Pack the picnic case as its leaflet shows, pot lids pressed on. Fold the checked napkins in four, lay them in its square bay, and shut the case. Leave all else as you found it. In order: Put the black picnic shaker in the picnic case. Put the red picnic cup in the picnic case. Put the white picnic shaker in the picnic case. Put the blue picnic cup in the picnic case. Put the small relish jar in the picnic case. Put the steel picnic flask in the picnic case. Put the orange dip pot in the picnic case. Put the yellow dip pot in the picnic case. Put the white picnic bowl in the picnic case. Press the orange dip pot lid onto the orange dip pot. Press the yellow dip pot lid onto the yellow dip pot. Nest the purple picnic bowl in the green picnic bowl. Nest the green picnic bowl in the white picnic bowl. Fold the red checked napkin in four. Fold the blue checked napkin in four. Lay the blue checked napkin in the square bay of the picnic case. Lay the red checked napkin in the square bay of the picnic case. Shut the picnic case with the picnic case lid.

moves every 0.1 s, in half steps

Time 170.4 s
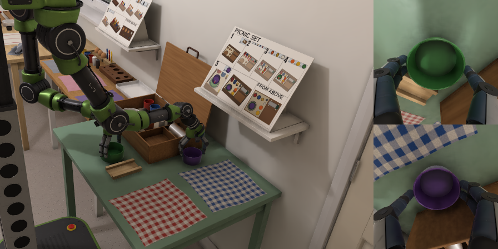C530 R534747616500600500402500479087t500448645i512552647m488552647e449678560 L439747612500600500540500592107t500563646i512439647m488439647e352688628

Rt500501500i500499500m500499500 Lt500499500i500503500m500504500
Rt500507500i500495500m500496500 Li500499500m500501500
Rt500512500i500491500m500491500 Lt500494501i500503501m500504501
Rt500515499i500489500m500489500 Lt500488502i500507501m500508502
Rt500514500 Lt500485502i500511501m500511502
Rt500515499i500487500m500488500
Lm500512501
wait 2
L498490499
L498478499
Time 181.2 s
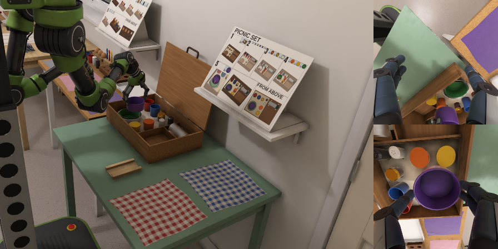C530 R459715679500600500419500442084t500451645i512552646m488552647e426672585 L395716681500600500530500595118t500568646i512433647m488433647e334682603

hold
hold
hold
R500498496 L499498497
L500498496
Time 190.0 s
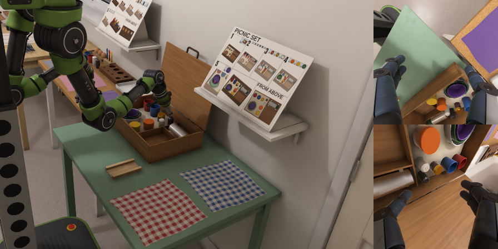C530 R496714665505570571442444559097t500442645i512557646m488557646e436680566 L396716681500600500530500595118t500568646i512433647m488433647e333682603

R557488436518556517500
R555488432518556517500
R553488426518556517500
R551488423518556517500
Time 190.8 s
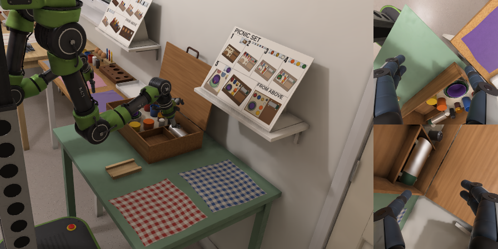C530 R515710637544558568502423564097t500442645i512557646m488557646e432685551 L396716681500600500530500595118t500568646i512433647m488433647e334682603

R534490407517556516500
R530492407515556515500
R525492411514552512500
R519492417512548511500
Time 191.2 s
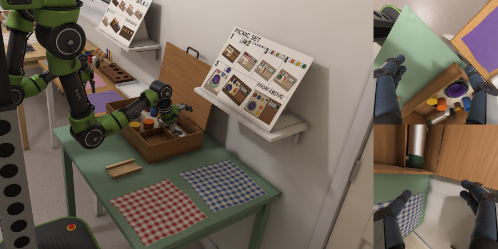C530 R521709620560557556529419551097t500442645i512557646m488557646e429686545 L396716681500600500530500595118t500568646i512433647m488433647e334682603

R512492427511542508500
R508494434509536509500
R506496442508532506500
R504496450508528506500
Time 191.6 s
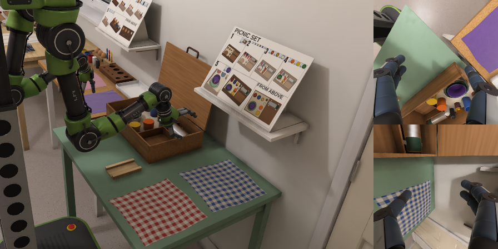C530 R523708608569557545544418537097t500442645i512557646m488557646e426687542 L396716681500600500530500595118t500568646i512433647m488433647e334682603

R502498458506524506500
R500496466504518505500
R499498477
R499498488502506501500
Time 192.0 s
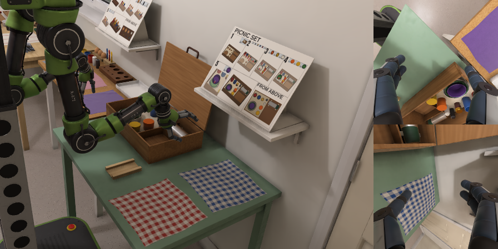C530 R523708603572558539549418530097t500442645i512557646m488557646e424687540 L396716681500600500530500595118t500568646i512433647m488433647e334682603

R497498496500502500500
R498498499
hold
B500499499
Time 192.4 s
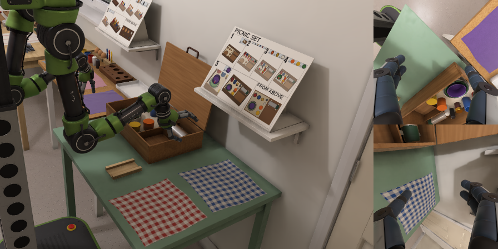C530 R523708603572558538550419530097t500442645i512557646m488557646e424687540 L396716681500600500530500595118t500568646i512433647m488433647e334682603

B502492492
B505479479
B508465465
B510454454
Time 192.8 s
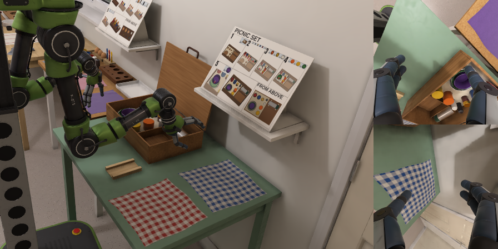C530 R532707583575558532551418526097t500442645i512557646m488557646e428687530 L411716671500600500537500593118t500568646i512433647m488433647e342682599

B512446447
B512444445
B511447447
B509454454
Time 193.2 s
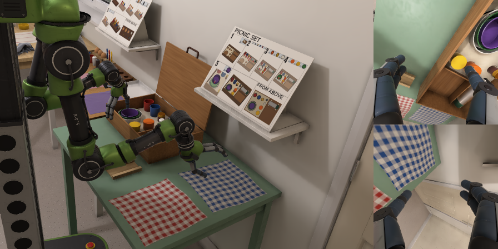C530 R549708542578558522555419518097t500442645i512557646m488557646e437687503 L442716646499600500551500586118t500568646i512433647m488433647e363682585

B507465465
B505479478
hold
hold
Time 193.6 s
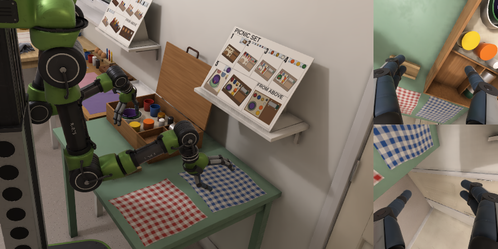C530 R553708521580558516556419514097t500442645i512557646m488557646e440687491 L454716633500600501557500582118t500568646i512433647m488433647e372682577

hold
hold
hold
hold
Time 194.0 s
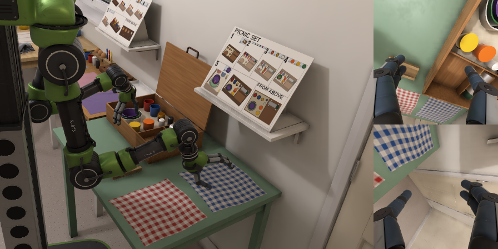C530 R553708523580558516556419514097t500442645i512557646m488557646e440687491 L454716635500600500557500582118t500568646i512433647m488433647e372682578

hold
hold
hold
hold
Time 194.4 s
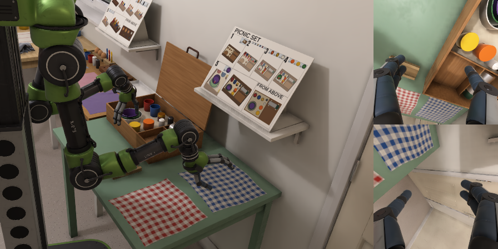C530 R553708522580558516556419514097t500442645i512557646m488557646e440687491 L454716634500600500557500582118t500568646i512433647m488433647e372682578

hold
hold
R500498490504510499500t500507500i500494500m500494500 L501500494t500495500i500505500m500506500
R500498482511522498500t500513500i500487500m500488500 L502500488500502500500t500489500i500511500m500512500
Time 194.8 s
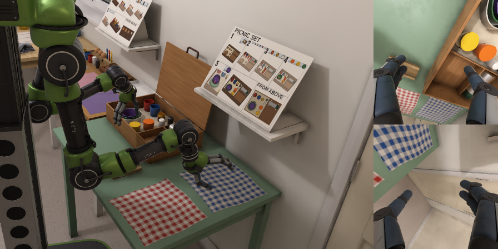C530 R553708521581557514556418511090t500446645i512553646m488553646e440687491 L454716634500600500557500582112t500565646i512436647m488436647e372682578

R499498475515530499500t500513500i500487500m500488500 L503500484t500489500i500511500m500512500
R499500473515532499500t500513500i500488500m500488500 L504500480500502500500t500489500i500510500m500512500
R497500473515532499500t500513500i500488500m500488500 L504502478500502500500t500489500i500511500m500512500
R497502473516532499500t500502500i500499500m500499500 L507502475500502500500t500489500i500511500m500512500
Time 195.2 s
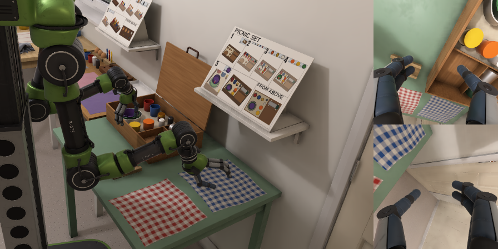C530 R553708517583556504556418495062t500461645i512540646m488540646e438688490 L455716631500600500558500582086t500552646i512448647m488450647e370682579

R495502473516534499500t500506500i500495500m500495500 L507502473500504500500t500490500i500511500m500512500
R495502473516534501500t500503500i500495500m500495500 L509502467t500489500i500511500m500512500
R493504474516532501500i500495500m500495500 L509502465500504500500t500489500i500511500m500505500
R491504474516532501500t500502500i500499500m500499500 L512502460500506500500t500495500i500505500m500505500
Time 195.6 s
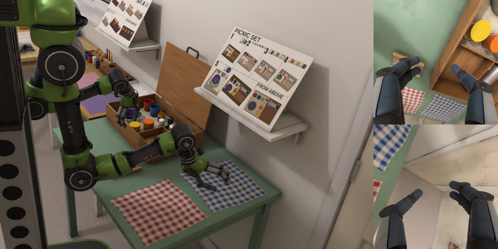C530 R553709511582557491553420472052t500465645i512534647m488535647e437688490 L457717624499600501560500580057t500537646i512463647m488463647e368682583

R489506473516534499500t500507499i500495499m500495499 L513504454500506500500t500495500i500505500m500504500
R487506473516536501500t500502500i500498500m500498500 L516504448498506498500t500496499i500503499
R485508473518536502500t500499500i500499500 L520506441498506498500t500498500
R485508473520538502500t500497501 L522506433498508500500t500499500
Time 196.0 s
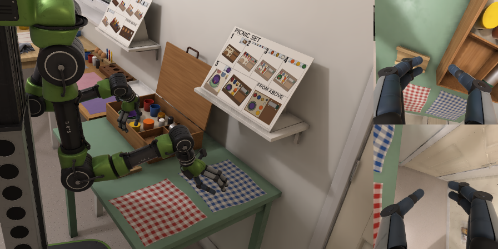C530 R550710506578559480545424453048t500468645i512532646m488533646e434688489 L460718615500600500563500578050t500534646i512467646m488467647e366681589

R481512472522542502500 L523506427500510500500
R479514471524546503500 L526506424500510500500
R475518471527548506500 L526508422498510500500
R471520472529550506500 L526508420498510500500
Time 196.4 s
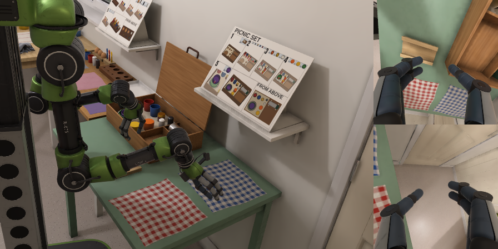C530 R546713501569565468529435430050t500466646i512532646m488533647e432688488 L465719601500600501568500574050t500534646i512467646m488467647e369683597

R468522475529552506500 L526508420498510500500
R465522479529552506500 L526506420498510500500
R465524481529552508500 L526506420498510500500
R462526484531550508500 L526506420500510500500
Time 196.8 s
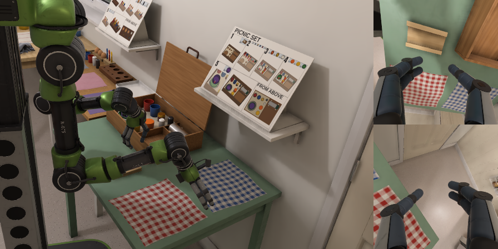C530 R540718497554574461505450413050t500466646i512532646m488533647e429688488 L470721586500600501572500569050t500534646i512467646m488467647e377685602

R462526488531550508500 L526508420500510500500
R460528494533550511500 L526510420498510500500
R462528498533550511500 L526512420498508500500
R461530502532550513500 L526516422498508500500
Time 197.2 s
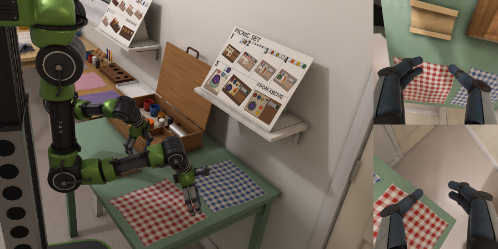C530 R534723496539584462483466408050t500466646i512532646m488533647e426688487 L474722573500600501576499565050t500534646i512467646m488467647e387687601

R462528507532550513500 L525524425498508500500
R462528509532548513500 L524532429498508500500
R463528513532546513500 L520540439
R466528516531544510500 L516544448500504500500
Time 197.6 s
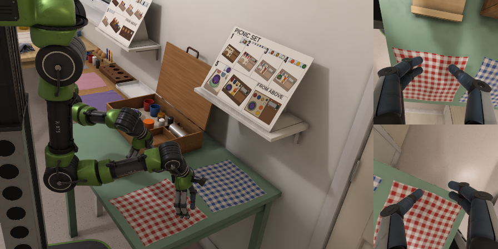C530 R526729498519594473453484413050t500466646i512532646m488533647e423688487 L479729559500600500579500562050t500534646i512467646m488467647e395688597

R470528516529540510500 L512546462
R472526517526538511500 L509546473
R474526517524534511500 L506542481
R478526518523532509500 L505538485
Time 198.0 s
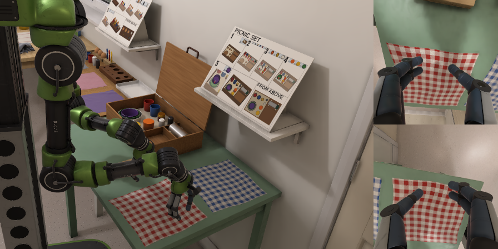C530 R521735502508599485435494425050t500466646i512532646m488533647e420688487 L481737554500600501579500561050t500534646i512467646m488467647e399688595

R480530516523528509500 L503532486
R480532516521526508500 L502528488
R483536513517522507500 L502526488
R485538511513518507500 L502524490
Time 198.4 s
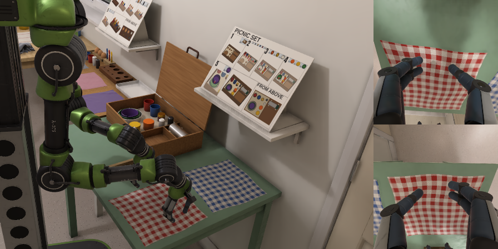C530 R518740504502600496425499434050t500466646i512532646m488533647e418687487 L482742552500600501579500561050t500534646i512467646m488467647e400688594

R488536508509512504500 L502520492
R491530504 L501516494
R494518501502504500500 L499510496
hold
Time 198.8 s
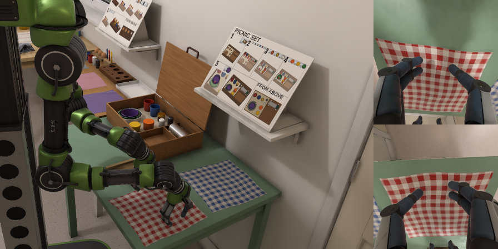C530 R517746505500600500421500439050t500466646i512532646m488533647e417687486 L482746550500600500579500561050t500534646i512467646m488467647e401688593

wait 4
R498498502 L498498502
hold
hold
hold
R498508502 L498510502
R498518500 L497520504
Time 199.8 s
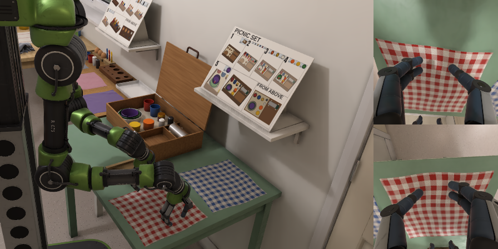C530 R517746506500600500421500439050t500466646i512532646m488533647e417687486 L482746550500600500579500561050t500534646i512467646m488467647e401688593

R500526500 L497528504
R500528500 L500528502498502500500
R500528500 L498528502
R498526500 L498526502
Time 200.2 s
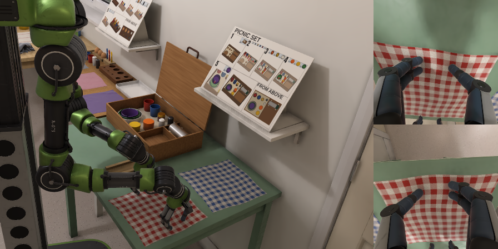C530 R517752506500600500421500439050t500466646i512532646m488533647e418687487 L482751551500600500580500561050t500534646i512467646m488467647e401688593

R498516500 L497518504500500500500
hold
hold
hold
R498502502 L498500500
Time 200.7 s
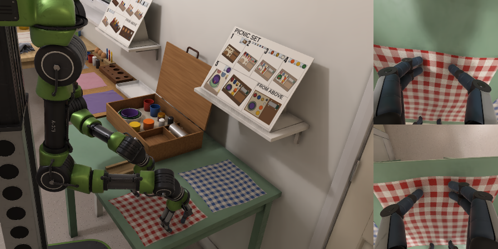C530 R517754505500600500421500439050t500466646i512532646m488533647e418687487 L482754551500600500580500561050t500534646i512467646m488467647e401688593

L498502500
R498504500 L498504500
R498504500 L498506500
R498506500 L498506500
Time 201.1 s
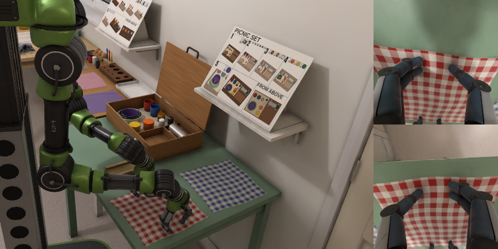C530 R517754506500600500421500439050t500466646i512532646m488533647e418687487 L482755551500600500580500561050t500534646i512467646m488467647e401688593

R498506500
L498506502
L498504502
R498504500t500499500i500501501 Li500500501
Lt500501500
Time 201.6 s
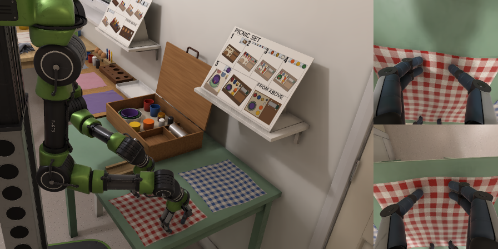C530 R517755506500600500421500439050t500466646i512533646m488533646e418687487 L482755551500600500580500561050t500534646i512467646m488467646e401688593

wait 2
Rt500505500i500495500m500495500 Lt500495499i500505500m500505500
Lt500495500
Rt500505500m500495500 Lt500495500m500505500
Rt500505500i500495500m500495500 Lt500495500i500505500m500505500
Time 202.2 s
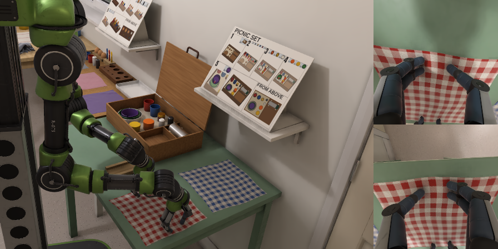C530 R517755506500600500421500439042t500470646i512529646m488529646e418687487 L482755551500600499580501561042t500530645i512470646m488471646e401688593

Rt500505500m500495500 Lt500495500m500505500
Rt500505500i500496500m500495500 Lt500495500i500504500m500505500
Rt500505500i500496500m500495500 L498506500t500495500i500504500m500505500
Rt500505500i500496500m500495500 Lt500495500i500504500m500504500
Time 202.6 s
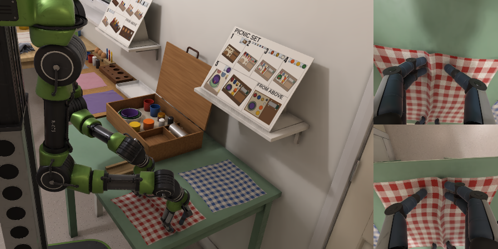C530 R517755506500600500421500439032t500475645i512524646m488524646e418687487 L482755551500600500580500561033t500525645i512474646m488476646e401688593

Rt500505500i500496500m500495500 L498504500t500495500i500504500m500504500
R498506500t500505500i500496500m500495500 L498504502t500495500i500504500m500504500
Rt500505500i500496500m500495500 Lt500495500i500504500m500504500
Rt500505500i500496500m500496500 Lt500495500m500504500
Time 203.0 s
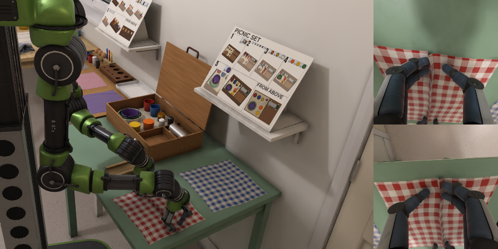C530 R517755506500600500421501439021t500481645i512519646m488518646e418687487 L483755551500600500580500561024t500521646i512479646m488480646e401688593

R496504499t500504500m500496500 Lt500495500i500504501m500504501
Rt500504500i500497500m500496500 Lt500495500m500504501
Rt500504501i500497501m500496501 Lt500495500i500504500m500505500
Rt500504501i500497501m500496501 Lt500495500i500505500m500505500
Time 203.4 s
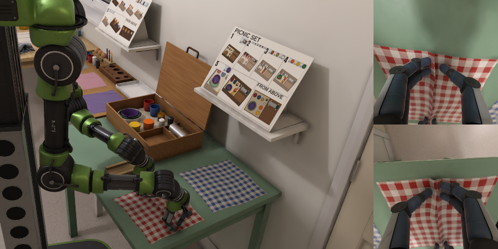C530 R517755506500600500421500439012t500486645i512516646m488514646e418687487 L482755551500600500580500561014t500515646i512483646m488485647e401688593

R496506501t500504500i500496500m500495500 Lt500495500i500505500m500505500
Rt500505500i500495500m500494500 Lt500494500i500504500m500505500
Rt500505500i500495500m500494500 Lt500494500i500505500m500505500
R496504499t500505500i500496500m500495500 Lt500494500i500505500m500506500
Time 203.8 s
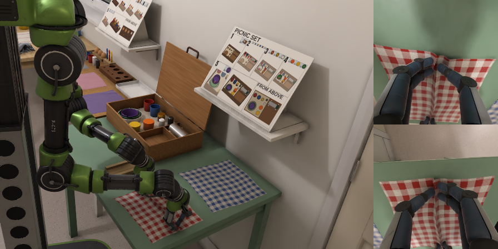C530 R517755506500600500421501439002t500491645i512511646m488508647e418687487 L483755551500600500580500561005t500510646i512488647m488489647e401688593

Rt500503500i500495500m500494500 Lt500494500i500505500m500506500
Rt500500499i500495500m500494500 Lt500494500i500505500m500506500
Rt500500499i500495500m500498499 Lt500499499i500506500m500502499
R498506500498500500500i500494499 Li500507500
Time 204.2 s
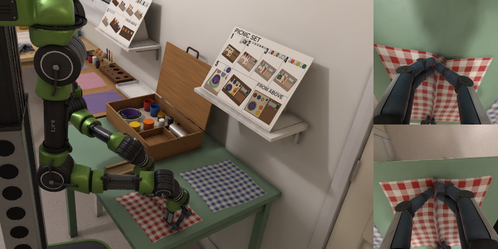C530 R517754506500600500421500439000t500490646i512507647m488506648e418687487 L482754551500600500580500561000t500507647i512491647m488491648e401688593

Ri500494499 Li500508499
Ri500499499m500498499 L498506502t500493498i500504498m500505498
Rt500507497i500495498m500493498 L498504502t500487495i500507496m500510496
Rt500513494i500491495m500489495 Lt500482491i500511494m500514494
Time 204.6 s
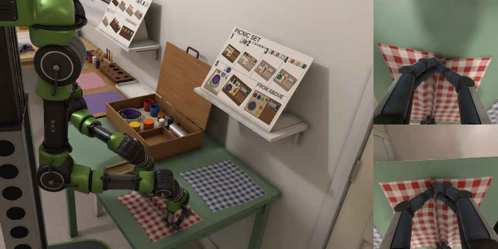C530 R517755506501600500421500439000t500490645i512505647m488506647e418687486 L482755551500600500580500561000t500507646i512494647m488492647e401688593

Rt500516492i500488494m500487494 L498504502t500482491i500513494m500515494
L498506502
R498504500 Li500513494m500514494
hold
hold
R500506500
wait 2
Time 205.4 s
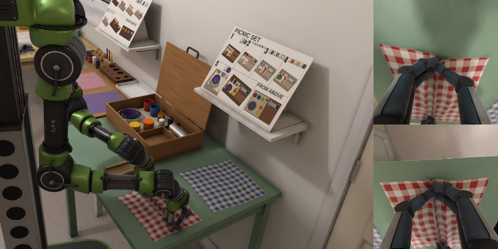C530 R517755506500600500421500439000t500491645i512504646m488504646e418687486 L482755551500600500580500561000t500506645i512494647m488493647e401688593

R498504500
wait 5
R498506500
hold
hold
hold
R498504500
hold
hold
hold
R498500500 L497500504
R498496498 L495496503
R498488498 L496490501
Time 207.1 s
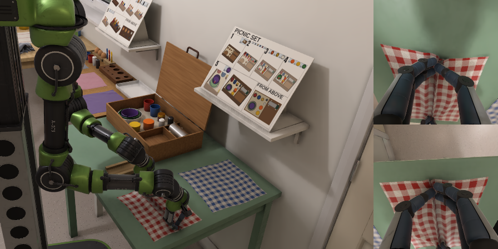C530 R517755506500600500421500439000t500491645i512504646m488504646e418687486 L483754551500600499580500561000t500506645i512494647m488493647e401688593

R498480498 L496482501
R498474498 L494476501
R498470498 L493472503
R498470498 L493470503
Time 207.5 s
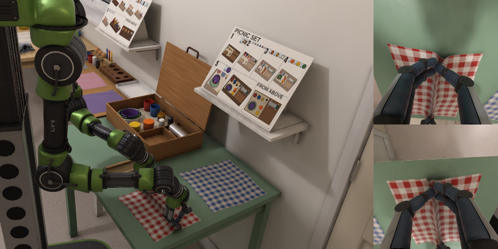C530 R516750505500600500421500439000t500491645i512504646m488504646e417687486 L482750551500600499580500561000t500506645i512494647m488494647e401688594

R500470498 L495472503
R500472498 L496474501
R500476498 L496478501
R498480498 L496484501
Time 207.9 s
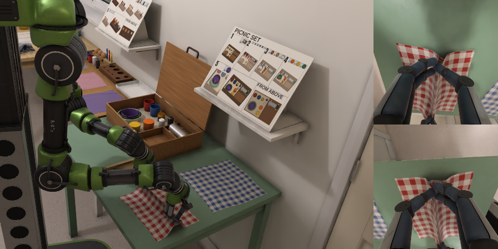C530 R517746505500600500421500439000t500491645i512504646m488504646e417687486 L482746551500600499580500561000t500506645i512494647m488493647e400688594

R498486498 L495488503
hold
hold
hold
R500492498 L496494501
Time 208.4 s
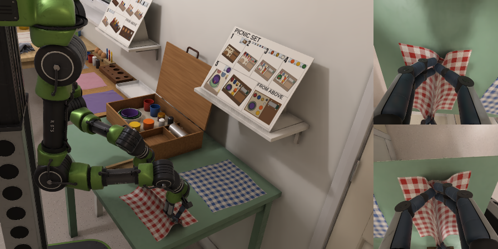C530 R516745505500600500421500439000t500491645i512504646m488504646e416687486 L482744551500600499580500560000t500506645i512494647m488493647e400688594

R498486498 L494488501
R497478495 L494480499
R495472495 L492474498
R495466495 L492468498
